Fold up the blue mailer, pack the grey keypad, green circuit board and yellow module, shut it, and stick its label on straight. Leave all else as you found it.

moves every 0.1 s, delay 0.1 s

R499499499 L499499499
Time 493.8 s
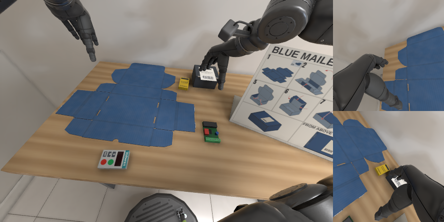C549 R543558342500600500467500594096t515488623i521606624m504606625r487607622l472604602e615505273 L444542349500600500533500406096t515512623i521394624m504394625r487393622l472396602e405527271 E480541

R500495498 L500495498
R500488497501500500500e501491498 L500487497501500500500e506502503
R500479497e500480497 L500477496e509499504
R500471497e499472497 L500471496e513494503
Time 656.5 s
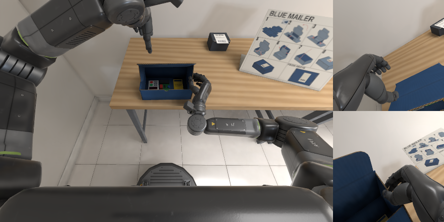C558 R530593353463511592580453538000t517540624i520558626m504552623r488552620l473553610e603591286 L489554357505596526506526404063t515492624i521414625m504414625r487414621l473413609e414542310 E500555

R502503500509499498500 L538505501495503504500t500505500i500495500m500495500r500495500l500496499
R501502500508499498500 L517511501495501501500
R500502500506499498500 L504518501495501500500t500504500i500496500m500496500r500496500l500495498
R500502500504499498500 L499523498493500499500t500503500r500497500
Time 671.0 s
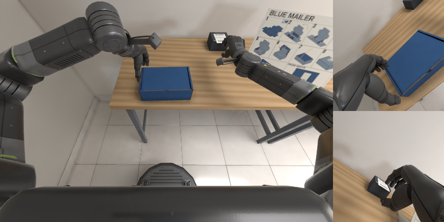C558 R577591404500569572500428569033t515523624i521571625m504571625r487571621l473574609e617567285 L476579348500600500482500402083t515502624i521404625m504404626r487404622l472403606e398550301 E500555

B504498500
B514492500
B528484499
L503501503499500501500 B539477499
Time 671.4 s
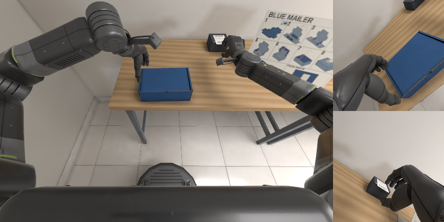C557 R577589405500569572500428569033t515523624i521571625m504571625r487571621l473574609e617567286 L476579349501600501482501402083t515502624i521404625m504404626r487404622l472403606e398550302 E500555

L504502506 B543475499
B538478499
B527484499
B513493500
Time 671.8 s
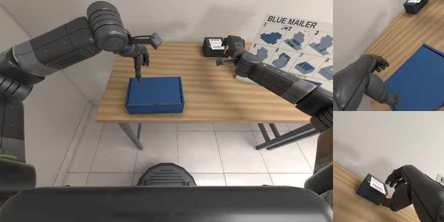C558 R577592404500570571500429570033t515523624i521571625m504571625r487571621l473574609e614567281 L476580348499600499482499402083t515502624i521404625m504404626r487404622l472403606e396550297 E500555

hold
hold
R499498499500501500500
R502503504
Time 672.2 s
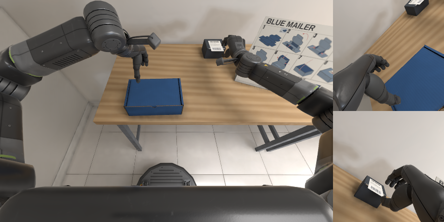C558 R577589404500569572500428569033t515523624i521571625m504571625r487571621l473574609e618567285 L476579348500600501483501402083t515502624i521404625m504404626r487404622l472403606e398550302 E500555

hold
hold
hold
hold
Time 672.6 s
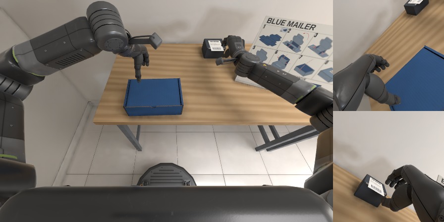C558 R577591404500570572501428570033t515523624i521571625m504571625r487571621l473574609e616567285 L476579348499600500482500402083t515502624i521404625m504404626r487404622l472403606e398550301 E500555

hold
hold
R500506509m500499500
R500513519t500504500i500499500l500499500
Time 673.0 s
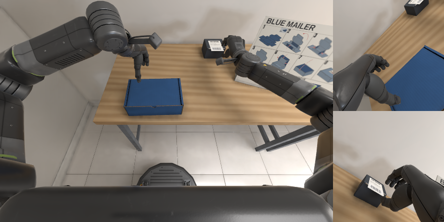C558 R577591405501569572501428569033t515523624i521571625m504571625r487571621l473574609e617567285 L476579348499600500483500402083t515502624i521404625m504404626r487404622l472403606e398550301 E500555

R500519526t500501500
R500520528t500503500r500499500
R500517529t500499500
R500513528i500499500m500499500r500498500l500499500
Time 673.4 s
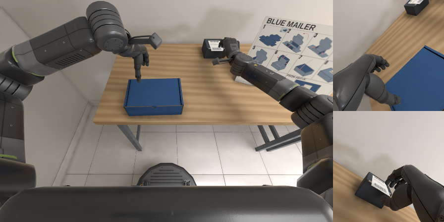C558 R577598415500570572501428570030t515526624i521570625m504570625r487571621l473573609e610571291 L476579348499600500483500402083t515502624i521404625m504404626r487404622l472403606e398550301 E500555

R500508526t500502500r500499500
R500504524t500501500m500499500r500498500l500498500
R500499518t500502500l500498500
R500498511t500506499i500497500m500498500r500496500l500496500
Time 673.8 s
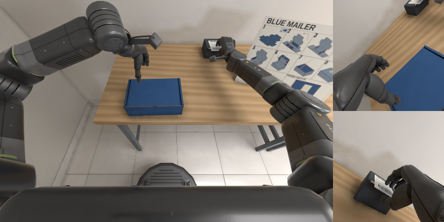C558 R578602426500570572501428570028t515526624i521569625m504569625r487569621l473571609e599575298 L476579348499600500482500402083t515502624i521404625m504404626r487404622l472403606e398550301 E500555

R500496504t500503500i500496500m500496500
R500495500t500503500m500496500r500495500l500495500
R499495498i500496500m500496500
R499496497t500502500i500496500m500496500r500495500l500495500
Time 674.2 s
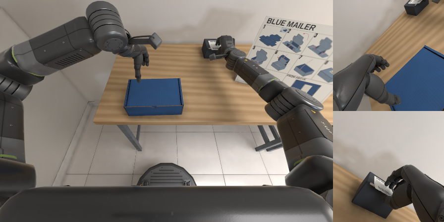C558 R578601428501569572501428569020t516530624i521565625m504565625r487564621l473566609e595574300 L476579348499600500482500402083t515502624i521404625m504404626r487404622l472403606e398550301 E500555

R499497497t499503500i500496500m500496500
R500498496i500496500m500496500r500495500l500495500
R500498496t500503500i500496500m500496500
R500499496t500503500i500496500m500496500r500495500l500495500
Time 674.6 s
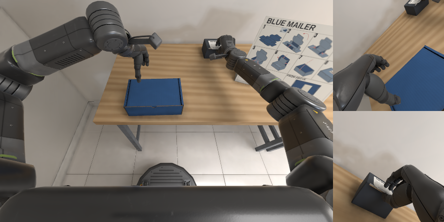C558 R578601427501569572501428569012t515533624i521560625m504560625r487559621l473561609e596574300 L476579348499600500482500402083t515502624i521404625m504404626r487404622l472403606e398550301 E500555

R500499497t500503500i500496500m500496500r500495500l500495500e502496500
R500499497t500503500i500496500m500496500r500495500l500495500e502496500
Rt500503500i500496500m500496500r500496500l500496500e501498500
Rt500504500i500495500m500496500
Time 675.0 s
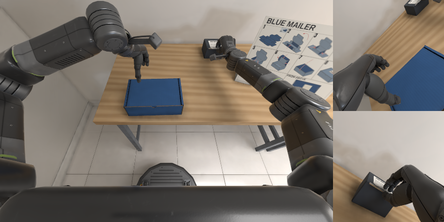C558 R578601426501569572501428569004t515537624i521555625m504555625r487553622l473555609e598573300 L476579348499600500483500402083t515502624i521404625m504404626r487404622l472403606e398550301 E500555

Ri500496500m500496500
Rt500503499i500499499m500500499l500497500
Rt501509497i500496498m500498499r500498499
Rt502515494i499493496m500497497r501497499
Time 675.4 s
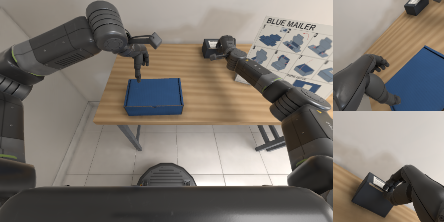C558 R578600426501569572501428569000t515538624i521553625m504554625r487552622l473552610e598573299 L476579348499600500482500402083t515502624i521404625m504404626r487404622l472403606e398550301 E500555

Rt502515494i499492497m500496498
Ri499491497m500495498
hold
R499497500 L500501508499507501500t500495500i500505500m500504500r501504500l500502501
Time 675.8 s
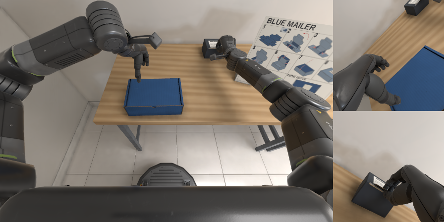C558 R578600426501569572501428569000t515540623i521553625m504553625r488552622l473551609e598573299 L476579348499600500482500402083t515502624i521404625m504404626r487404622l472403606e398550301 E500555

R499492502r500497498 L501505524497519502500
R499486505 L503509540495530502500t500496500i500506500m500509500r500504500l500506502
R499480506l500499500 L503511550494536502500t500496500i500506500m500505500r500504500l500504502
R499478508 L503510550495537502500t500491500i500506500m500508500r500509500l500507502
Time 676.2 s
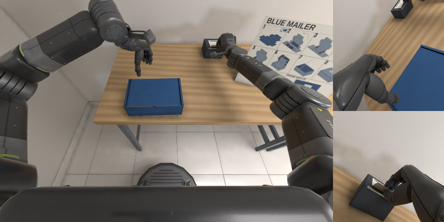C558 R578597428501569572501428569000t515541623i521552625m504552625r488550621l473551609e597571300 L477582359496600495456494410072t515497625i521410625m504411626r488409622l473408608e399551302 E500555

R500477511t502512496i500491496m501495498r500501501 L503509545496534502500t500490500i500506500r500510500l500508501
R500477510 L502506531497525502500t500496500i500506500m500505500r500505500
R500476507 L501503515499513501500t500497500m500504500r500503500l500504500
R499474503 Lt500495499i500503500m500502499l500501500
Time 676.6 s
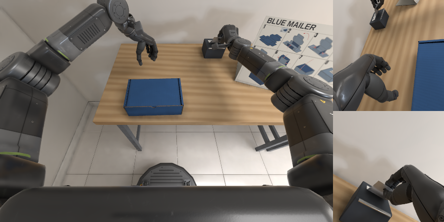C558 R578589431501570572501428570000t516542623i522552625m505553625r488550621l473550609e595565303 L478585374490599491425487435056t515489625i521418625m504417626r488418622l473416609e411552308 E500555

R499469498 Lt500499500i500501500m500502500
R498465494 Lt500496500i500503500m500502500
R496464490 L499499499t500501500i500500501m500501500
R487466484501501500500e514477493 Li500499500
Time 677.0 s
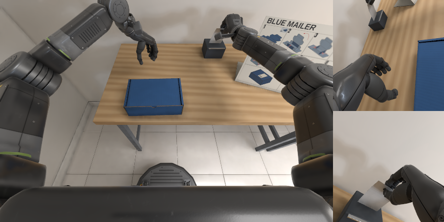C558 R577578431501569572501428569000t516542623i522552625m505553625r488550621l473550609e597557304 L478585375490599492424488436049t515485624i521421625m504420625r488419622l473417609e412552309 E500555

R475466476502501500500 Li500499500m500499500
R460467468504500501500
R450468461505500501500
R442470457505501501500e504495497 L499499499
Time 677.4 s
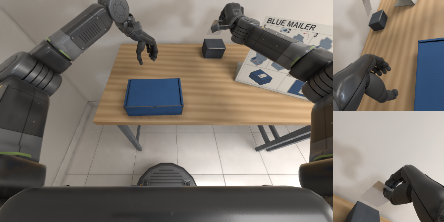C558 R566565422501567575502425567000t516542623i522552625m505553625r488550621l473550609e603550300 L478585375490599492424488436052t515486624i521420625m504420625r488419622l473417609e412552309 E500555

R436471454506501502500e496493503
R434472454506501502500e490494507
R436475456506501502500e483496512
R442477460505500501500e479496514
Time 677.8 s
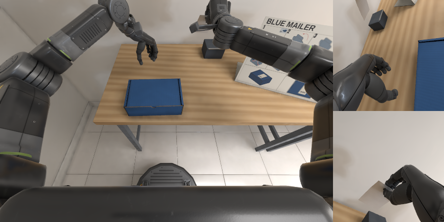C558 R542554405501561580505421561000t516542623i522552625m505553625r488550621l473550609e604548300 L478586375490599492424488436052t515486624i521420625m504420625r488419622l473417609e412553309 E500555

R451480466505500501500t501511496m500494496r500499500e479496513
R465484475
R482492487
R496497496
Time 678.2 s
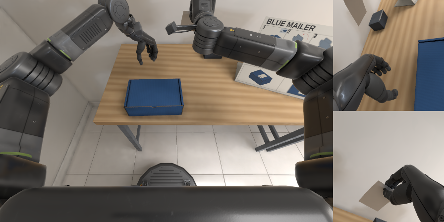C558 R525547393500556583506417556000t516542623i522552625m504552625r488549621l473550609e597546305 L478586375491599492424488436052t515486624i521420625m504420625r488419622l473417609e412553309 E500555

hold
hold
R500499499
hold
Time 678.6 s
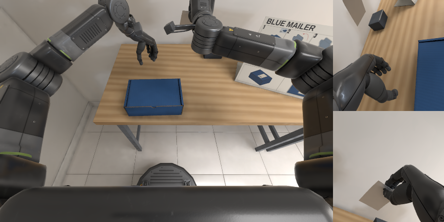C558 R525547393500556583506418556000t516542623i522552625m504552625r488549621l473550609e596546305 L478586375490599492424488436052t515486624i521420625m504420625r488419622l473417609e412553309 E500555

L500498498
hold
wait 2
B496501500
B485505502
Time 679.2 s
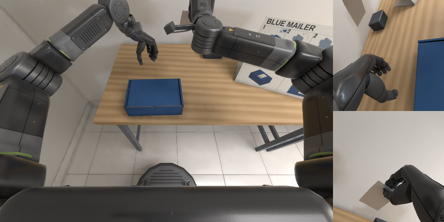C558 R525547393500556583506418556000t516542623i522552625m504552625r488549621l473550609e596546305 L478586375490599492424488436052t515486624i521420625m504420625r488419622l473417609e412553309 E500555

B470511504
B457516505
B450518506
R497496495501501500500 B451518506
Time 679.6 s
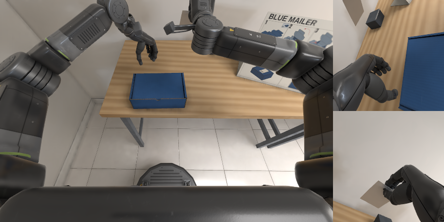C558 R525547391500556583506418556000t516542623i522552625m504552625r488549621l473550609e597546306 L477585373490599492424487436052t515486624i521420625m504420625r488419622l473417609e412552310 E500555

B458515505
B471510503
B487504502
hold
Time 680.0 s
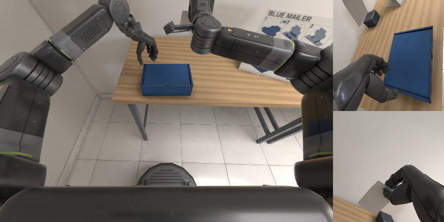C557 R525546394501556583506417555000t516542623i522552625m504552625r488549621l473550609e597547309 L478585376491599493424488436052t515486624i521420625m504420625r488419622l473417609e414553312 E500555

hold
hold
hold
hold
